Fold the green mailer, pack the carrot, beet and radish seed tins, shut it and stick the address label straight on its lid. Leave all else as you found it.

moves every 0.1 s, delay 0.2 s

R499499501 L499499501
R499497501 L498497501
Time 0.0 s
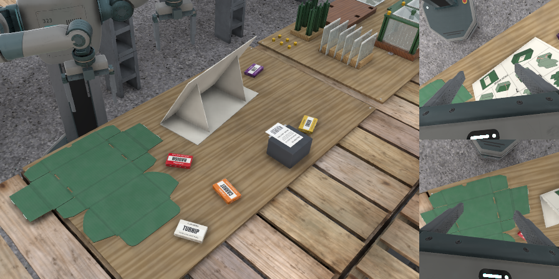C543 R405725532500600500593500536128e321671531 L471712611500600500593500537128e493639693

R499491501e502494500 L498491501e500492498
R498483501e501485500 L498483501e500484497
R498474501e501477500 L499474501e500475498
R498467501e501471501 L498466501e499470498
R498465501e502469501 L499464501e499469498
R499466500e502470501 L499466500e499469498
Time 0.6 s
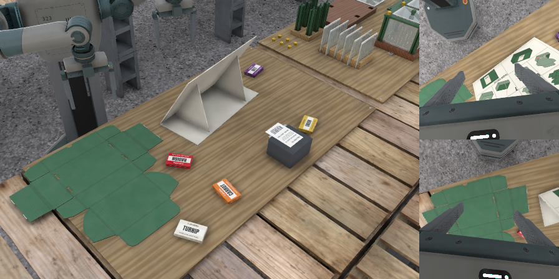C543 R405721532500600500593500536128e321667531 L471708611500600500593500537128e493636693

R499469500e502472500 L499469500e500470497
R499470500e502472500 L499471500e500470497
R499470501e502472500 L498470501e500470497
R498470501e501472500 L498469501e500470498
R498470501e501472500 L498470501e501471498
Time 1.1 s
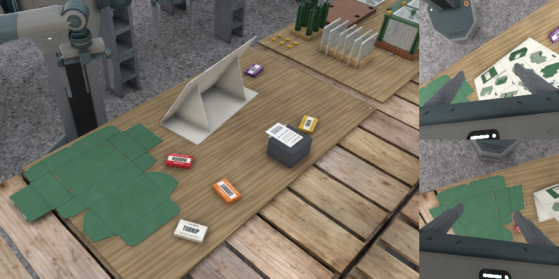C543 R405708532500600500593500536128e321655531 L471696611500600500593500537128e492624693

R498470501e501472500 L498470501e501471497
R498472501e501473500 L499472501e502472497
R499478501e501477499 L499478501e502474497
L499486501e502482497
Le501491497
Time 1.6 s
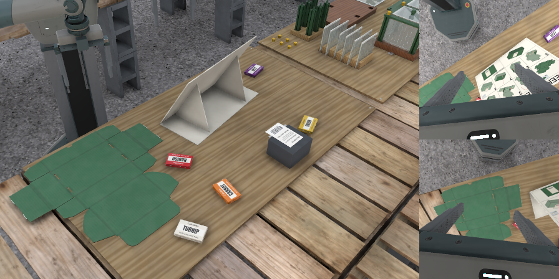C543 R405697532500600500593500536128e321644531 L470685611500600500593500537128e492613693

R498497500
hold
hold
hold
hold
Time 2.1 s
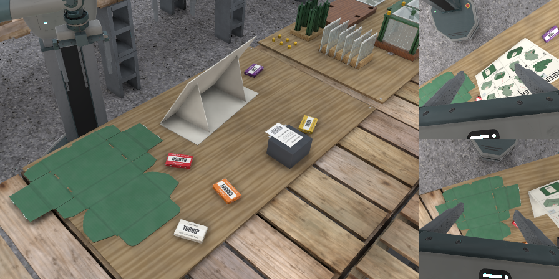C543 R405694532500600500593500536128e321640531 L471682611500600500593500537128e493609693

hold
R499499501 B502494504
B505485511
B508474520
B512463527
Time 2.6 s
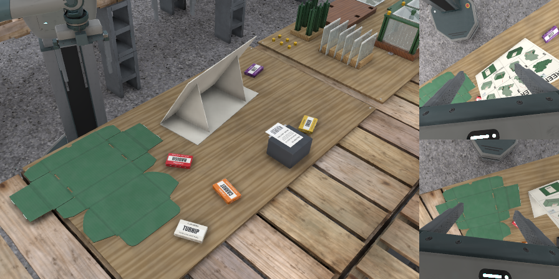C543 R405694532499600500593501537128e321640530 L471682612500600500593500537128e492609693

B515454534
B518446540
B520441545
B522437548
B523435549
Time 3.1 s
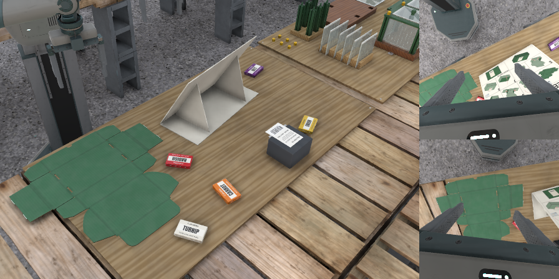C543 R402694524500600500588500547128e319640515 L458681611500600500588500548128e473608694

L499499500 B523435549
B522437548
B521441545
B519446541
B516453535
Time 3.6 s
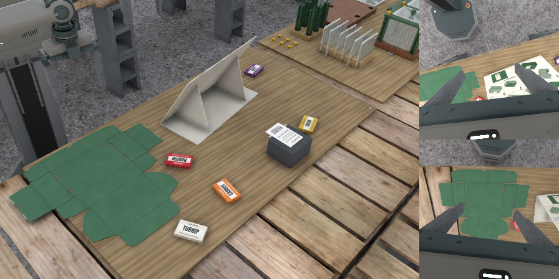C543 R401694512500600500578500562128e321640489 L440681607500600500578500563128e441609693

B512462528
B508473521
B505484513
hold
hold
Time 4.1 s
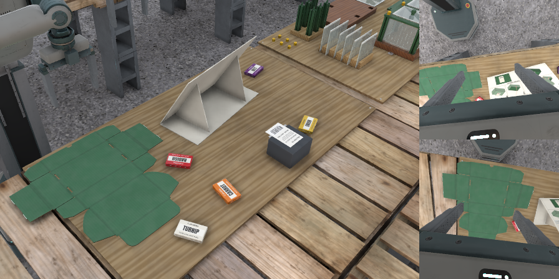C543 R401694505500600500571500570128e325640472 L430681603500600501571500571128e419609688

hold
hold
hold
hold
hold
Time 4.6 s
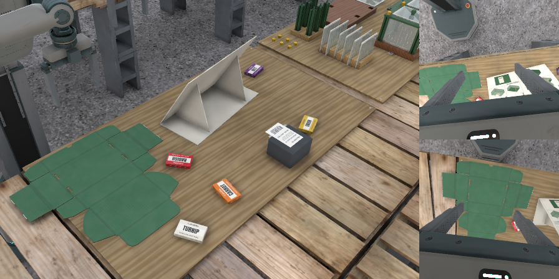C543 R402694506500600500571500571128e326640471 L431682604500600500571500571128e418609688

hold
hold
hold
hold
L500499501499499500500
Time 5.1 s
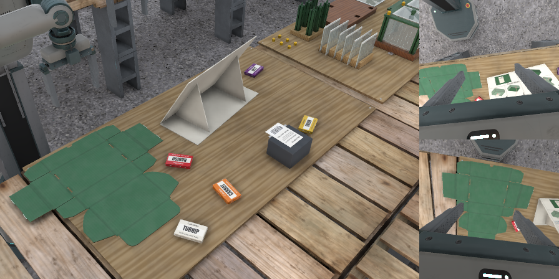C543 R402694505500600500571500571128e325640471 L430681604500600500571500571128e418609688

L502499503499498500500
L505499506498496501500
L507499508497495502500e500509510
L509500510496494502500e499511513
R498499500 L511501512496493503500e499514515
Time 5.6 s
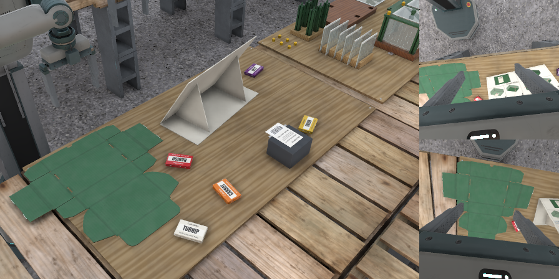C543 R402694505500600500571500570128e325640471 L432681605499600499569501572128e418610689

L513502513495492503500e500518517
L515504515495491504500e500522519
L516506516494491504500e500525521
L517508517493490505500e501530522
L517511517493490506500e502533522
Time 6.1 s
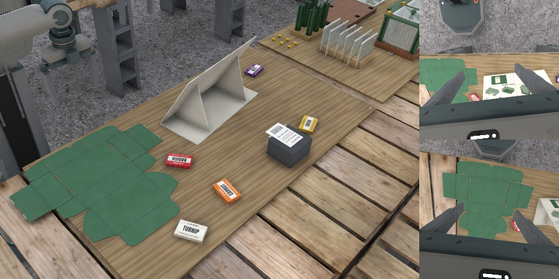C543 R402694505500600500571500570128e325640471 L437683610495600492561509579128e418616696

L518513516492490507500e503537521
L518517515492490508500e504540520
L518520514492490508500
L517524511492490509500
L515528508492491510500
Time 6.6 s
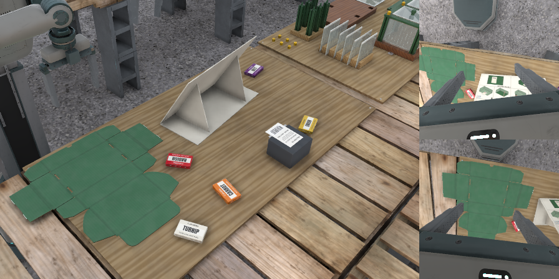C543 R402694505500600500571500571128e325640471 L444688616488597480549523584128e418630706

L514531503492492511500e512552506
L512534499492494512500e514553501
L511536493493495512500e517557496
L508539487493497512500e520558490
L506540480494498512500e523559483
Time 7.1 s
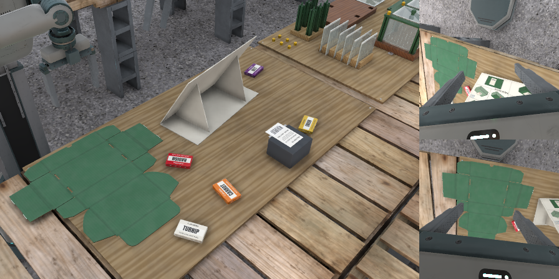C543 R402694505500600500571500570128e325640471 L451699618477592468534539585128e421649711

L504540473495500512500e526559477
L502539467496501512500e528557469
L499537461497503512500e528553463
L496535456498505511500e528547458
L494532451499507509500e530541450
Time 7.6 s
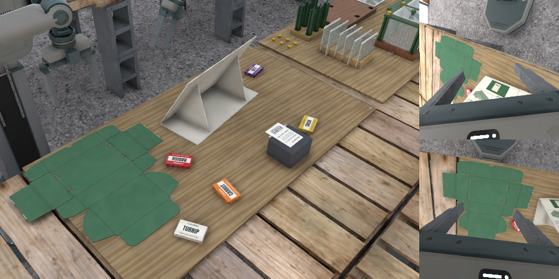C543 R402694505500600500571500570128e325640470 L454715609462584460525550583128e428670705

L492529447500508508500e530534445
L490526445501509507500e529527442
L489522443503510505500e528519438
L488519443504511503500e527512435
L487515444505511501500e526504432
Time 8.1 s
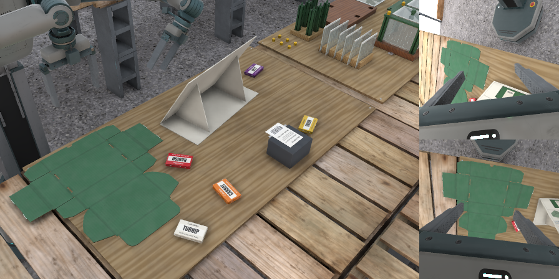C543 R402694505500600500571500570128e325640470 L452727590448578464526554580128e439685687

L487511446506512500500e523499431
L488508448507512498500e520492432
L488505451508512496500e518487430
L489502454509512495500e514482433
L490499458510511493500e511479434
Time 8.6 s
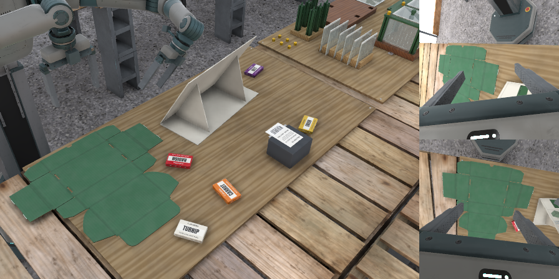C543 R402694505500600500571500570128e325640471 L447733569442579479538549579128e449687662

L492496461510511492500e508474435
L494493465510511491500e505471437
L496491469510510490500e502469441
Re502502501 L497489472510509490500e499467444
Re502502501 L498488475510508490500e497467447
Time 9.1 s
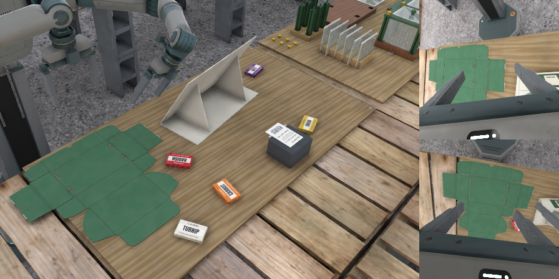C543 R402694505500600500571500570128e325640471 L445733553447585498553535577128e453679638

L499487478510508489500e494466450
L501486481509507489500e493470454
L502485484508506489500e492471458
L502485487507505490500e491472465
L503485489507504491500e490474468
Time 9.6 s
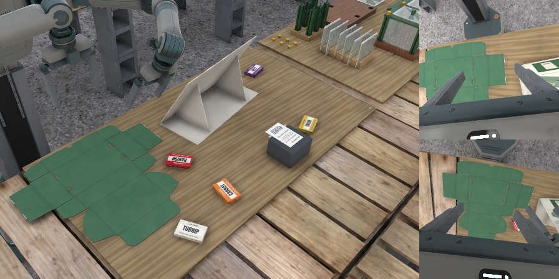C543 R402694505500600500571500570128e325640471 L445728544460590515565517574128e452666619

L503486491506504492500e491480471
L502487493505503493500e492483476
L501490495504502495500e493487481
L501492496503502496500
hold
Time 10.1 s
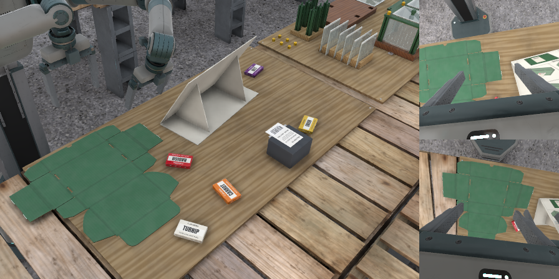C543 R402694505500600500571500571128e325640471 L446723540470592524570504571128e449656608

L500496498
hold
hold
hold
hold
hold
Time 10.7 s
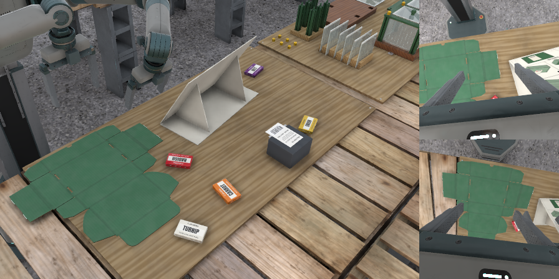C543 R402694505500600500571500570128e325640471 L447722539473593527571500570128e447654605

L497498501
L496498501
hold
L497498500
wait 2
R477513505500511499500 L482509484
R456527510500522499495 L467520469
R437539514500532499500 L452529454500500499500e485516454
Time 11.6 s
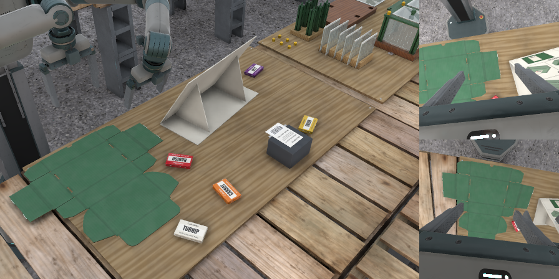C543 R402694505500600500571500570128e325640471 L446722539473593527571500570128e448653605

R429543514501536499500 L446532448e481518448
R429545515501538499500 L444534446e477519444
R434546516501538499496 L445535447e474522444
R446546514501539499500 L445535448e470523442
R460547512501539499497 L446536448
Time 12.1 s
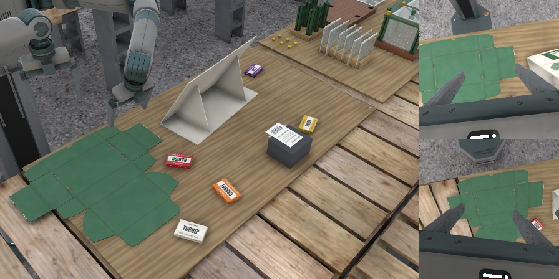C543 R382707509502600499591499540123e312644461 L431731524474593527571499570128e443658591

R477548508501539499500 L448539450
R490547505501539499500 L453543455
R502547503501539499500 L465544466
R509546502500538499496e512525502 L477543479
R514548501500538499500 L488538491e485524483
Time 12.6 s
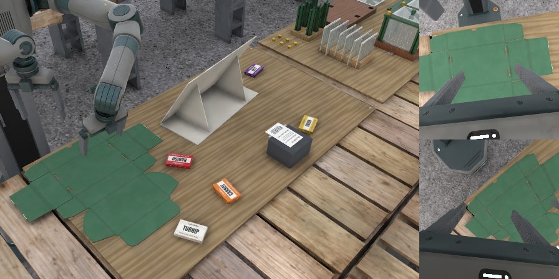C543 R368725513503600498599497490116e305652455 L411746504474593527571499570128e430668570

R516552501500538499500 L495533497
R516560501500535499500 L498523500
R514566500500530499500
R509561500500520499500
R504549501500511499497
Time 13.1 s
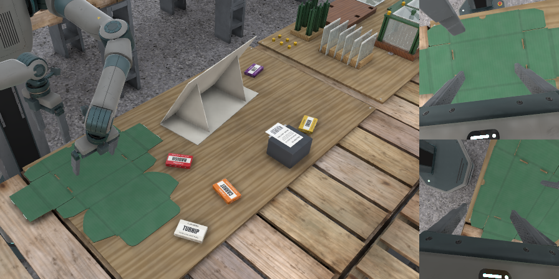C543 R373745513503600497582496443112e311663457 L405761499474593527571500570128e424677563

R501530501499504499497
R500515501499501499500
R500505501
hold
hold
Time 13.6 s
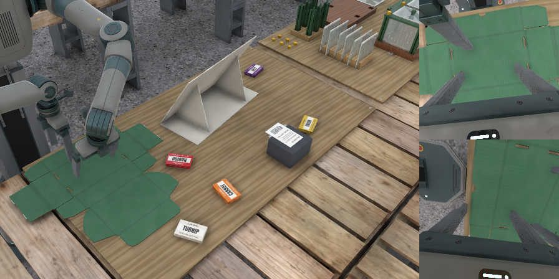C543 R375763513503600497570496429109e314675458 L405762499474593527571500570128e424678563

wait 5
R499498502 L500499502
hold
hold
L500499502
hold
hold
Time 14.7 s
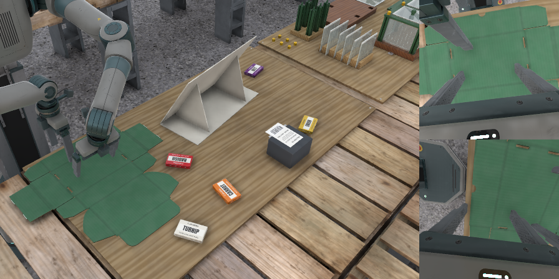C543 R375763513503600496571495429109e314675458 L406762499474593527571500570128e425678564

R499508501 L499507502
R499516502 L499514502
R498522502 L498519502
R499521502 L499518502
R498516501 L499515501
R499511501 L499511502
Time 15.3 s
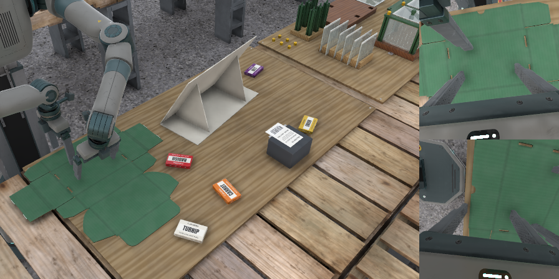C543 R375767514503600496570495429109e314678459 L406766499474593527571500570128e424680564

R499506501 L499509501
R500503501 L499507501
R502502498 L500508501
R505502495 L500510501
R508502493
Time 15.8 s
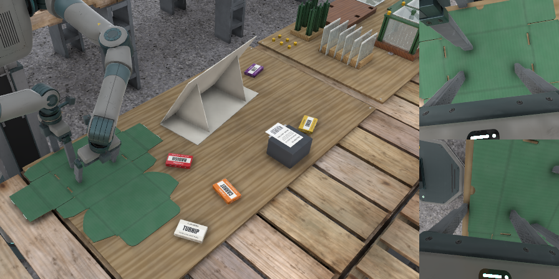C543 R375771514503600496571495429109e314681459 L406770499474593527571500570128e424683563

R510501490e501497500
hold
R507501493
hold
hold
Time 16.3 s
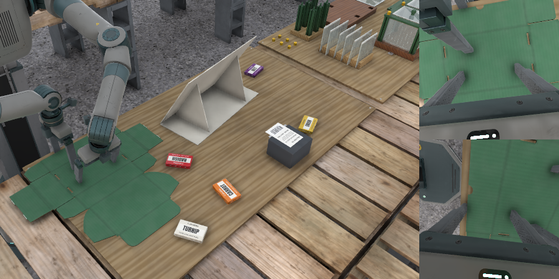C543 R376771512502600498571497429110e314681459 L406770499474593526571500570128e423683563

hold
L498511503
R505499496 L498513503
R505496496
R505492496498501497500
R505487495497501497500
R506484495497501496500
R507481494496501495500
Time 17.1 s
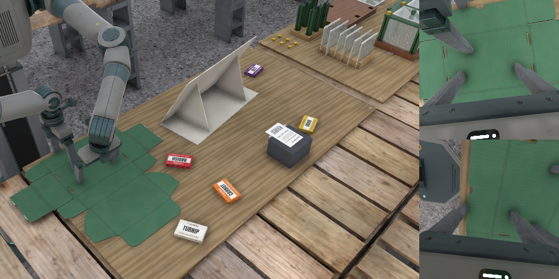C543 R376771512502600498571497430110e314680459 L406770499474593526571500571128e423683562

R508479493495501495500
R510477492494501493500
R511476491493500492500
R512477490492500492500
R511479491492501491500
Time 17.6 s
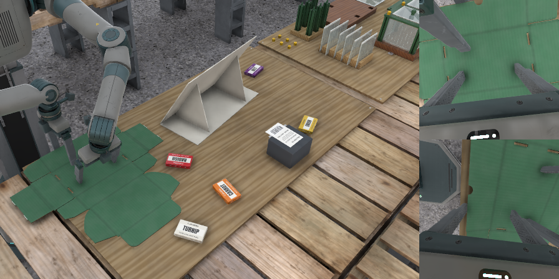C543 R377765511506600494570492429110e314676459 L406770499474593526571500571128e423683562

R505484496492501491500
R498488503492501491500
R490499510491501491500
R484510517492500492500
R484520517493500493500
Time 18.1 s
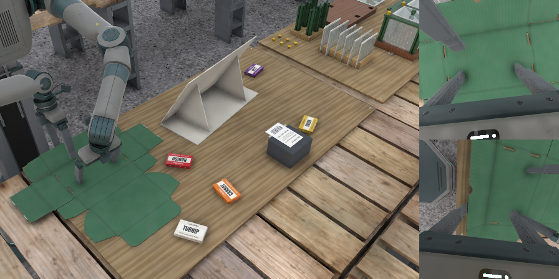C543 R378757510515598485569479431109e314671458 L406770499474593526571500571128e423683562

R489524512494500494500e508519505
R497521503
R503515497
R508507492499500499500
R509502491498500498500
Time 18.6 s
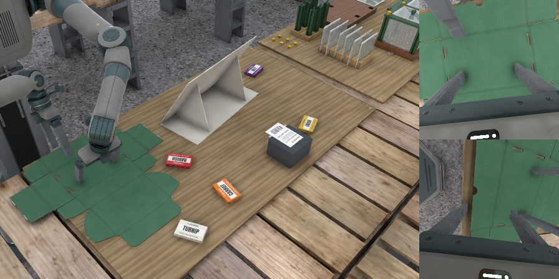C543 R374764514524594476566466433109e317677460 L406770499474593526571500571128e423683562

R508496491497500497500
R506491494496500496500
R504486495496500496500
R504482493495500495500
R504479490495500495500
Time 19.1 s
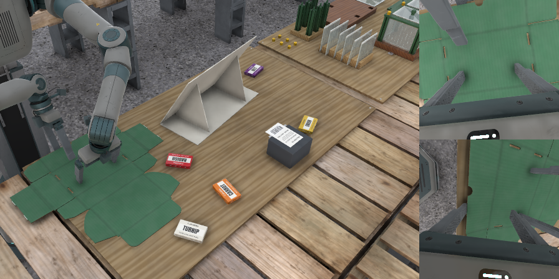C543 R376765512526593474565463434109e317677460 L406770499474593526571500571128e423683562

R504477487495500495494
R505477484495500495500
R506478481495500495488
R508480479495500496500
R509484476496500497486e490486494
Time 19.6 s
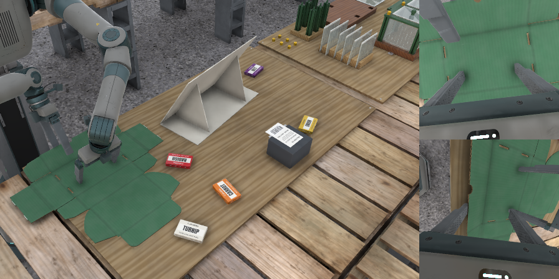C543 R377757509532590469563456436104e316673460 L406770499474593526571500571128e423683562

R511491474e489487494
R513497472498500498487e488493494
R515505472 Le498507499
R515511474499500499488
R513517478499500500500
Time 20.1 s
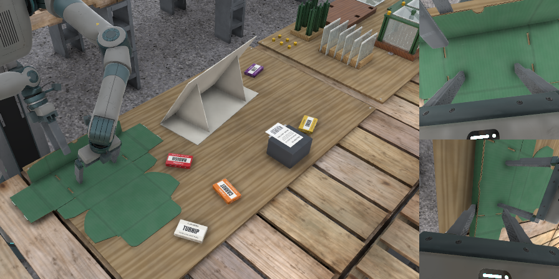C543 R381752501535587466561451438068e312668457 L406770499474593526571500571128e423683562

R511519483
R507516489
R504511494
hold
hold
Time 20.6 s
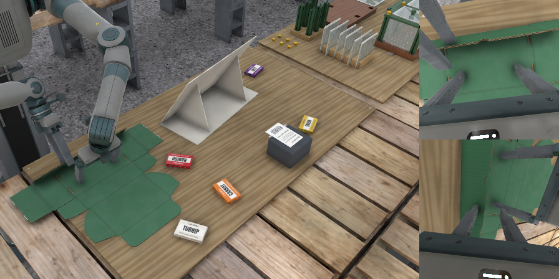C543 R385757494535587465561450438056e310671456 L406770499474593526571500571128e423683562

hold
hold
hold
hold
R495498505502500503490 L499510502
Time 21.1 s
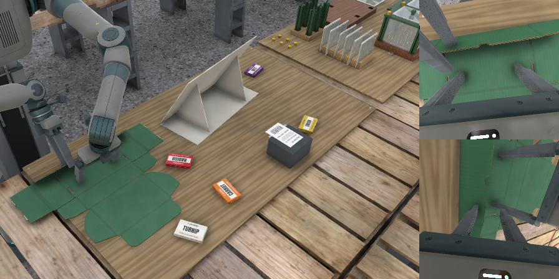C543 R386758493535587465561450439056e310672456 L406770499474593526571500571128e423683562

R489495512505500506478 L500506501500500500500
R483494519509500510500 L500502501
R478497526513500512480 L500498501500500500500
R472504533514500513500 L500496501
R469508535513500512500e500501500 L500494501
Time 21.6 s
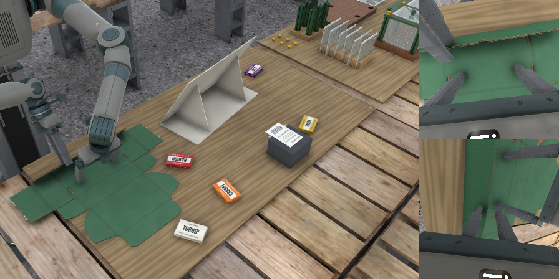C543 R383757495531590468563456437034e310670456 L406770499474593526571500571128e423683562

R475508529509500509500e501503500 L499493501
R484505518
L499497502
R497501504501500501486
hold
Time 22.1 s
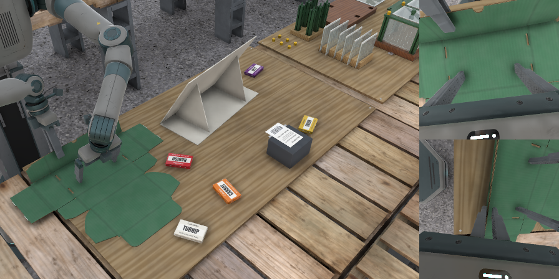C543 R374759506518597482568474431014e310670456 L406768498474593526571500571128e423681563

hold
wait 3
R499500501 L499499501
R497500499 L497499499
R494500496 L494499496
R488500490 L488499490
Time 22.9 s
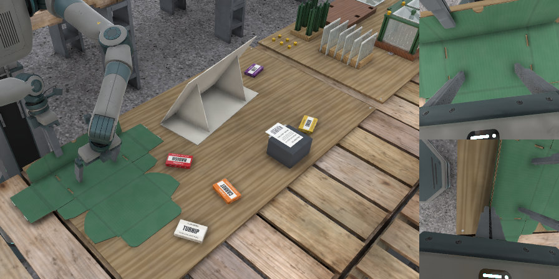C543 R373760507518597483568475431002e310670456 L406768499474593526571500571128e423681563

R483500484 L483500485
R483500484 L483500485
R486500487 L486500488
L492499493
R497500497500500500532
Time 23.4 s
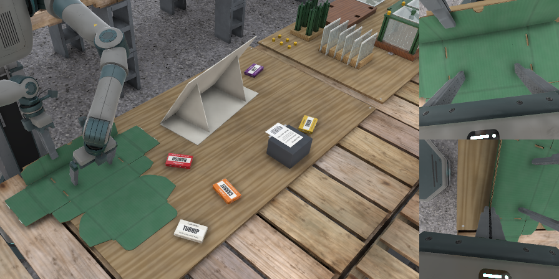C543 R369760503518597483569475432002e304670453 L402768495474593526571500571128e420682559

R499500500
hold
hold
hold
hold
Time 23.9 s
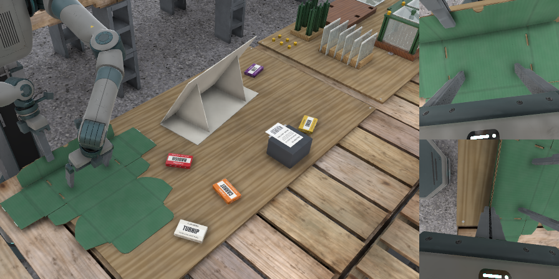C543 R367760501518597483569475432004e301670452 L401768493474593526571500571128e417683557

L499499502
hold
hold
hold
R498488502 L500499501
R496477502
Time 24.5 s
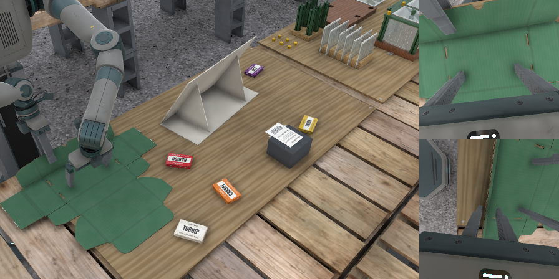C543 R367760501518597483569475432034e301670452 L400768493474593526571500571128e418683557

R495473498500501500500 L500499501
R495478491500502500504
R496484472501504499500e475487492
R496488451501506499504
R496492433502509498500
